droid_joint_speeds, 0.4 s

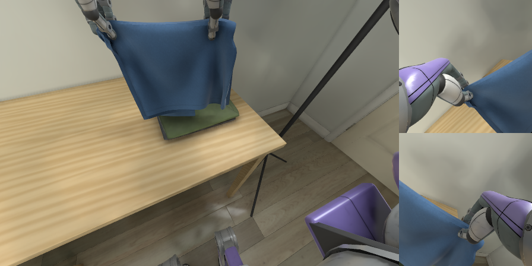R joints 146 51 -75 130 63 -108 84, 498 -180 294, 32 -9 -94, 90 -28 33, 3, tips 15 30 124, 22 48 125, 7 48 126, -12 47 122. L joints 138 34 -71 113 60 -82 62, 558 16 294, 33 -10 -94, -90 27 -34, 0, tips 19 -40 123, 22 -56 126, 4 -53 125, -13 -49 122. Torso joints 302. Base. Head -22 52. Camera 189 -29 376, 57 -23 -79, -38 -93 0

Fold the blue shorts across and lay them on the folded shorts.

[0.00, 0.00, 0.00, -0.01, -0.01, 0.01, 0.00, 1.00, 0.000, 0.000, 0.000, 0.000, 0.000, 0.000, 0.000, 0.000, 0.000, 0.000, 0.000, 0.000, 0.00, 0.00, 0.00, -0.01, 0.00, 0.00, 0.00, 1.00, 0.000, 0.000, 0.000, 0.000, 0.000, 0.000, 0.000, 0.000, 0.000, 0.000, 0.000, 0.000, 0.000, -0.066, -0.083, -0.186, 0.00, 0.00]
